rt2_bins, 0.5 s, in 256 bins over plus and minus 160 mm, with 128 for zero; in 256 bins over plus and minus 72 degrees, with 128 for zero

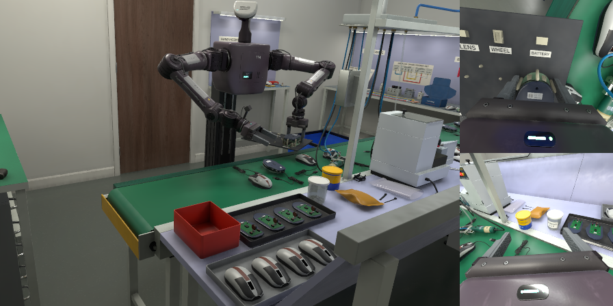R 567 -234 204, 82 47 -31, 50 -87 1, 110. L 338 186 93, 0 0 -100, 93 37 0, 71. Base. Camera 1663 -1311 642, -75 59 -32, 60 80 6

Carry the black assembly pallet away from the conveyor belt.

0 113 145 122 127 129 130 15 127 147 127 128 128 120 114 128 128 128
